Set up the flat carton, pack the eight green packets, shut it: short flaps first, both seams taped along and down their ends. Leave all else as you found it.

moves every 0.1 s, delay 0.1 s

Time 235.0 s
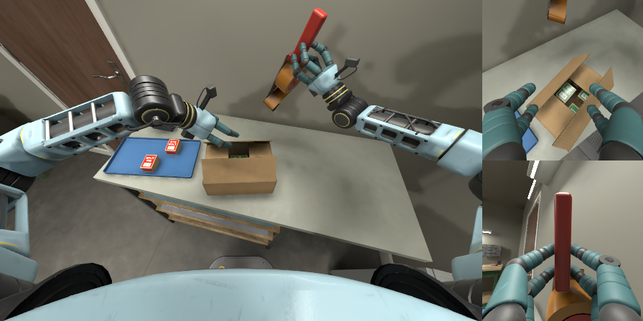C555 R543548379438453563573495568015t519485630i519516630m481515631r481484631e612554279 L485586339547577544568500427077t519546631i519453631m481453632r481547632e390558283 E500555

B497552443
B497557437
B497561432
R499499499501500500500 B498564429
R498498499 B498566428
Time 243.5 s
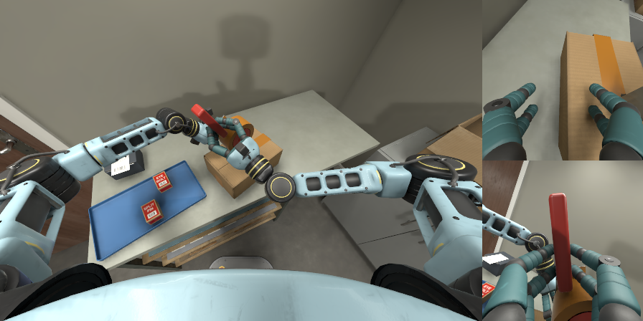C554 R485574330431480569570460559015t519484630i519515630m481517631r481486629e598572290 L479622364557575533565484426077t519546631i519453631m481453631r481549630e400572287 E500555

R479501481
R474501477
R472500475 Lr500495502
R471500475i499458466m499453461r499539472e468513510
R473500475501499499500e469510509
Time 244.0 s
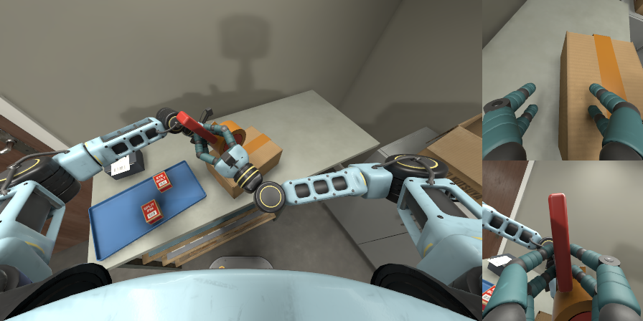C554 R475574322431480569570460559015t519484630i519515630m481517631r481486629e587577294 L479622364557575533565483426077t519546631i519453631m481453631r481549631e400572287 E500555

R475499477503499496500e472505509
R479497480506498493500e478500508 Lr500494502
R482494482509498489500e482492510
R484494484510497488500i499457466m499454461r499540471 Lr500493501
R485498485509498488500i499458466m499455462r499542470
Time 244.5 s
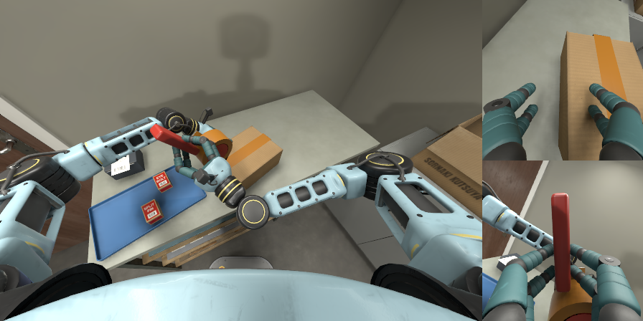C555 R466574314428482567566451557015t519484630i519515630m481516630r481485630e579578297 L479622364557575533565483426077t519546631i519453631m481453631r481549631e400572287 E500555

R485502485508499491500
R485505486506499493500 Lr500493501
R485507486505499494500 Lr500493501
R485508486505499494500 Lr500492501
R485509486505500494500
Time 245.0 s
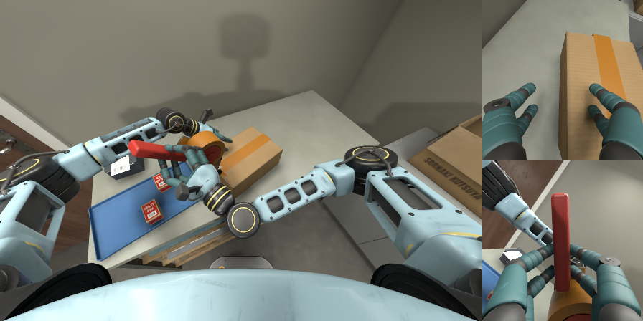C555 R459575308425484564558438553015t519483630i519514630m481515630r481484630e572577299 L479622364557575533565483426077t519546631i519453631m481453631r481548631e400572287 E500555

R486509486505500494500i499458467m499455463r499542470
R488512488505500494500i499458467m499455463r499542469
R491515490505500494500t500530484i499458467m499456463r499542469
R493518492505500495500i499458467m499456463r499543469e490504499 Lr500491501
R494520494504500495500i499458467m499456463r499543469e491503499
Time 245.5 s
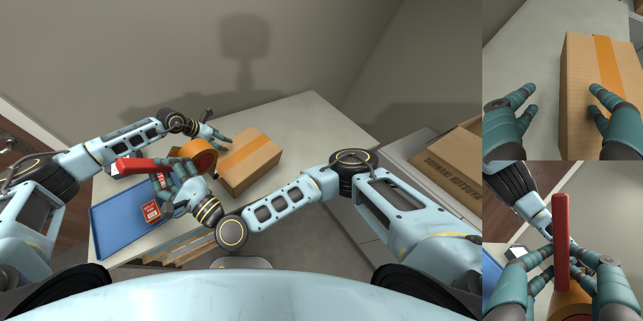C554 R454580303424486563553430548015t519483630i519514630m481515630r481484630e565580299 L479622364557575533565483426077t519546631i519453631m481453631r481548631e400572287 E500555

R499517498504499496500i499458467m499456463r499543469e497500500
R506511504i499458467m499456463r499543469e506497501
R511504508504499495500e513490504
R512499508506498490500e515482507 Lr500490501
R511497506509497484500e515475509
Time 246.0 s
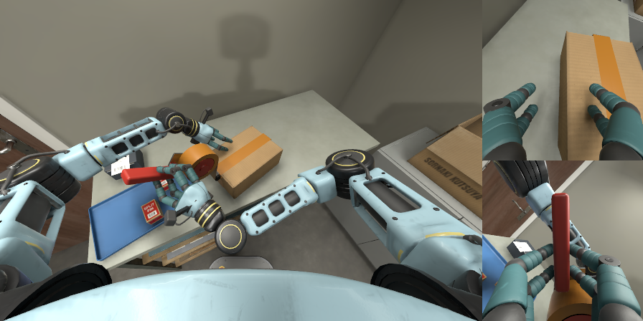C554 R454586303422487562548425545015t519483631i519514630m481514630r481483631e566578300 L479622364557575533565483426077t519546631i519453631m481453631r481548631e400572287 E500555

R510496506512497481500i499459467m499458465r499545467e514469511
R508499504512497481500t499531483i499460469m499461468r499548466 L500506499
R504504501512498484500i499460470m499465471r499551464
R499510498510500486500i499461470m499468473r499553462
R496514496510501488500i499460470m499469474r499554461
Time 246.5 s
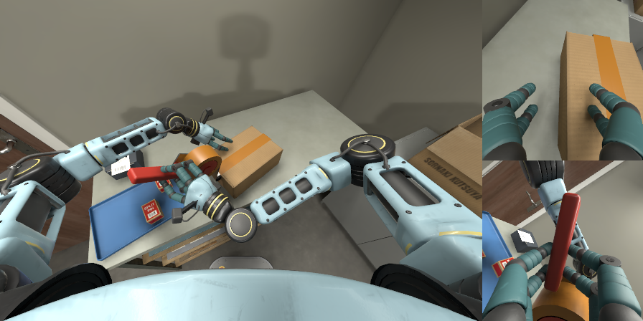C554 R456586304418496557531413538015t521482631i519513628m481505627r481474633e570571303 L480622364557575533565483426077t519546631i519453631m481453631r481548631e400572287 E500555

R494517495510502489500i499460471m499470475r499555461 Lr500490501
R495518496509502490500 Lr500489501
R497519497508502492500
R500521500i499460471m499470476
R503519502503502497500
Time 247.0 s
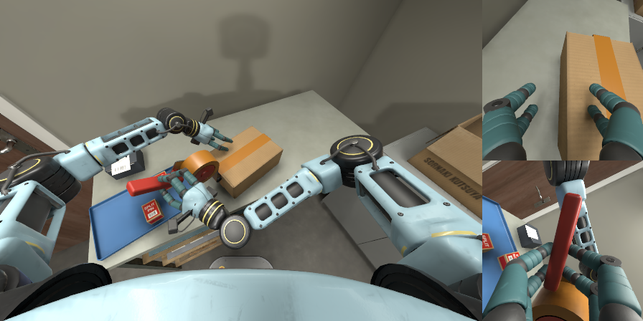C554 R453593301417499556523408531015t521482631i519513628m481505627r481474633e565573303 L480622364557575534565483426077t519546631i519453631m481453631r481548631e401572287 E500555

R507511506499502503500e502506497
R510504508495502508500e508506497
R512498510492503512500t497532482i500461472m500470477r500554460e510508496 Lr500488501
R512494510490503513500e512509495 Le499498501
R513491511490503513500e514507495
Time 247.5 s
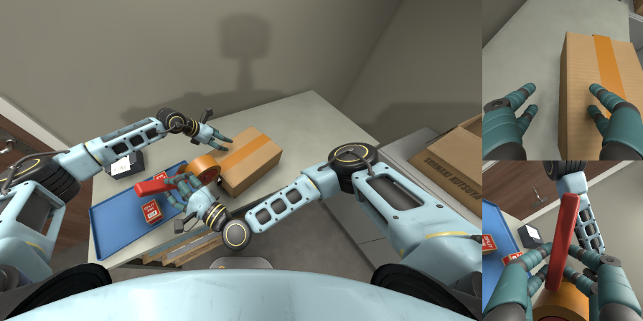C554 R455597303419495558532413537015t521482631i519513628m481506627r481475633e566577300 L480622364557575533565483426077t519546631i519453631m481453631r481548631e400572287 E500555

R514490511491501512500e515502496
R515489512492501511500i500461473e517499497
R516489513492501510500e518497498
R516489513492501509500
R515490512493500508500 Lr500488501
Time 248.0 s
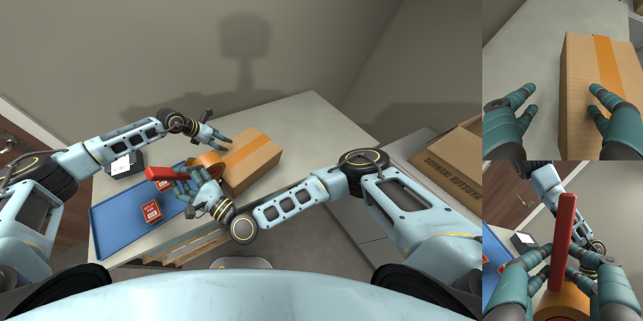C554 R460593308421489561548427548015t520482631i519513628m481508628r481477632e572579299 L479622364557575533565483426077t519546631i519453631m481453631r481548631e400571287 E500555

R512491510494500507500
R504495503 Lr500487501
R494500494501501500500
R486504487504501497500t499532481i500461474m500468477r500552459
R481507483506501495500m500467477r500552458
